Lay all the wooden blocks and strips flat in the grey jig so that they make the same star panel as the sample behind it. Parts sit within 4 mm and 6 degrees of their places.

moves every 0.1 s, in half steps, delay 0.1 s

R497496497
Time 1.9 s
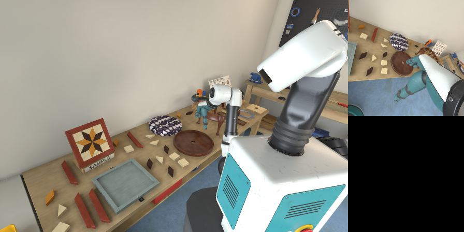C528 R542616457500600500477500597096t515488623i521606624m504606625r487607622l472604602e569632392

Rm500498500
Ri498500500m500481499r500489501l500498501
Ri496500500m500456485r500458494l502476507
Ri495500500m502444462r502436467l506446496
Rm502457456r503448447l507438468
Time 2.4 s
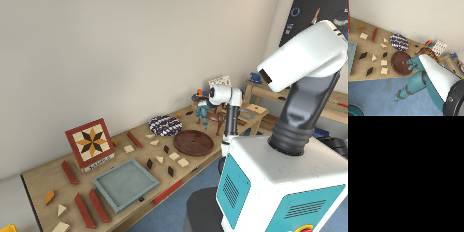C528 R542616457500600500477500597087t515488623i518605624m504574618r487579621l473591608e569632392

Ri498500500m502481468r502476454l504461454
Rm501495486r501496475l502487462
Rm500499493r500500493l500501483
Rt500501500i499499500m500500495r500500496l501500495
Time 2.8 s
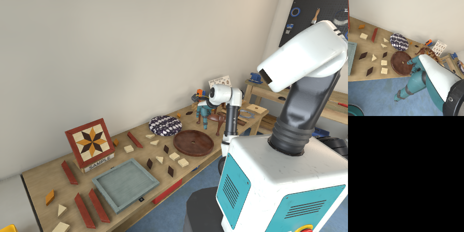C528 R542616457500600500477500597072t515488623i516605624m506544579r490540569l478539563e569632392

R499498496t500511501i499489501l501500498
Rt500512501r500500499
R499500496t500514499i500485496l500500499
R497498497t500512494i500487490
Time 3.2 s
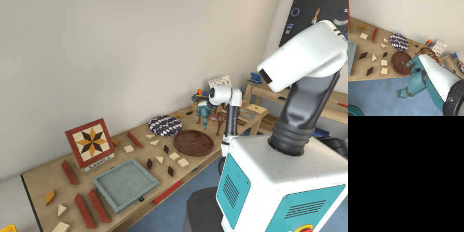C528 R542616457500600500477500597056t515498624i515595625m506544574r490540566l479539560e569632392

Rt500509493i500492493
Rt500504494i500497494
Rt500502495
Rt500505499i501495499m500500499r500500499
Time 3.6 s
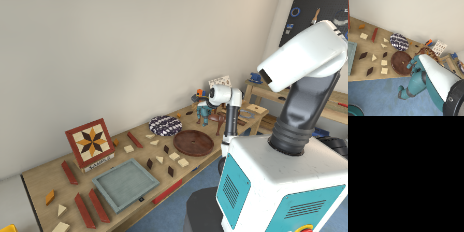C528 R542616457500600500477500597040t515509617i515583616m506544574r490540566l479539560e569632392

Rt498501498i500500499m501500500r500501500
R499496496t500500499i500501500m501500500r500501500
R497494494t500499498m500500501
hold
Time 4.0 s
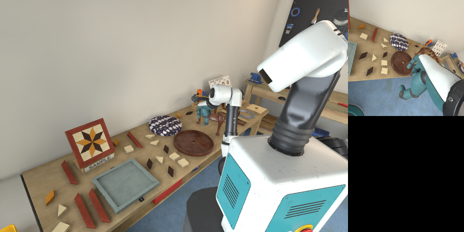C528 R542616457500600500477500597038t515511615i515583615m507544574r490541566l479539560e569632392

Rm499500500r500499500
hold
Rt500499500
hold
R499498499501500499500
R503500503503500497500
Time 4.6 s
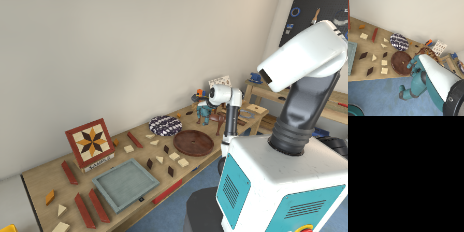C528 R542616457500600500477500597038t515510614i515583615m506544574r490540566l479539560e569632392

R507504510503502494500
R514510517505502490500
R520514525509504486500
R529518533510504482500
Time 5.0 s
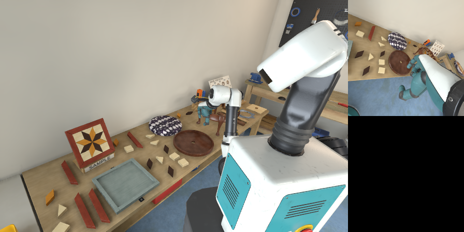C528 R544618460505600502478499598039t515510614i515583615m506544574r490540566l479539560e569632392

R537520539513504476500
R544524544514504471500
R552528547515504467500
R561528550515504461500
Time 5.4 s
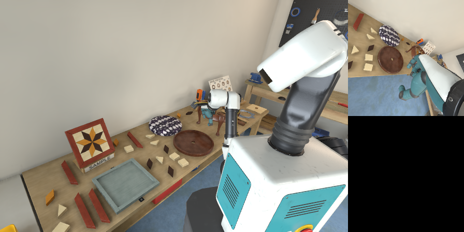C528 R553623468521597510480494598039t515510614i515583615m506544574r490540566l479539560e571634391

R571528552517502454500
R578526553517500448500
R585524552516500441500
R590520549513498435500
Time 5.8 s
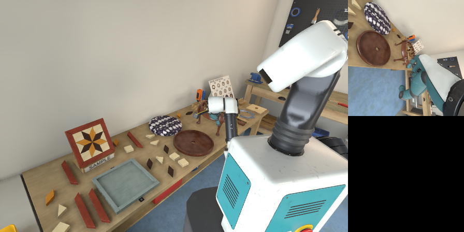C528 R568628480550584519479491597039t515510614i515583615m506544574r490540566l479539560e575637390

R593514547512496428500
R593510544511494421500
R591502541508492415500
R584498537504490408500
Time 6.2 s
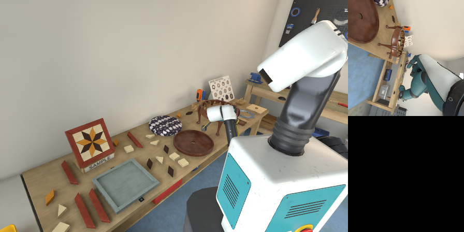C528 R588630489583549525473497596039t515510614i515583615m506544574r490540566l479539560e581640388

R574490535502488402500
R560490532496486397500
R544488530492484392500
R527494526489482389500
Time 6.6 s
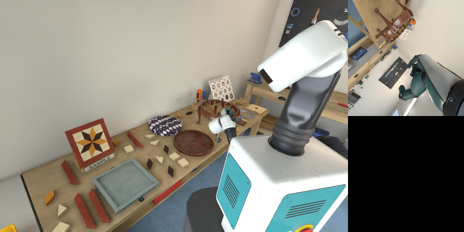C528 R603627497594488533470518594039t515510614i515583615m506544574r490540566l479539560e587644385

R509502524487480386500
R489508524484478381500
R470504523485478379500
R453492520489478384500
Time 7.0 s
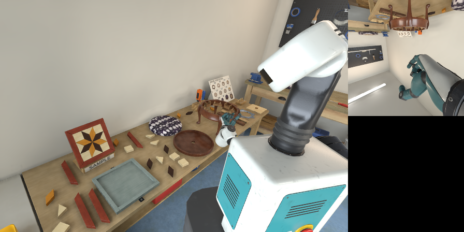C528 R603625503554431548484547587039t515510614i515583615m506544574r490540566l479539560e595648381

R441488517492480384500
R434496515492480387500
R433516511491480388500
R438538507489482389500
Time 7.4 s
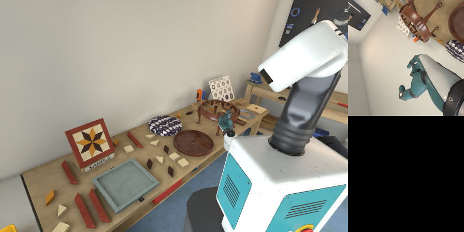C528 R589625507485419556513555583039t515510614i515583615m506544574r490540566l479539560e600649380

R446558504488482391500
R459574500485482393500
R473586495483482395500
R489598491480484398500
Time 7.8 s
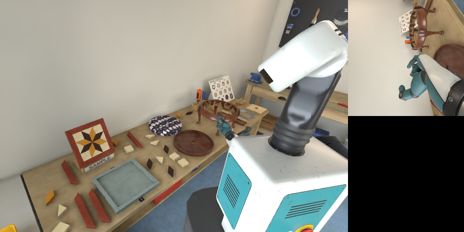C528 R577639508429458557540542581039t515510614i515583615m506544574r490540566l479539560e603649380

R506602486479486402500
R523604481476486404500
R539600477474486409500
R552594473474486414500
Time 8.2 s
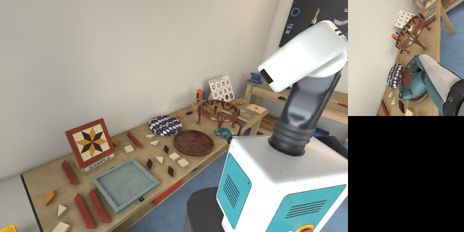C528 R579662505416520550554523581039t515510614i515583615m506544574r490540566l479539560e606649380

R565584469474488420500
R572576465473490424500
R576564464471492428500
R578552463474494434500
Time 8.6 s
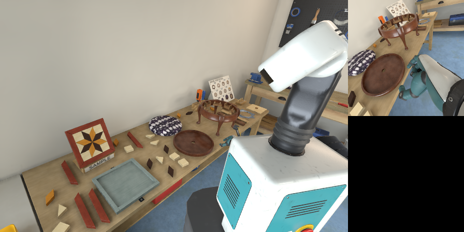C528 R593681499437569535555509583039t515510614i515583615m506544574r490540566l479539560e609648380

R578540463475496441500
R573532461475496447500
R568520464476496451500
R562512467479498457500
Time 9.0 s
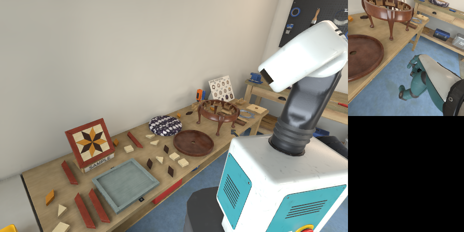C528 R609691491468593518554502584039t515510614i515583615m506544574r490540566l479539560e611648380

R556508469480500464500
R548506472483500470500
R539502477485500475500
R529498481489500480500
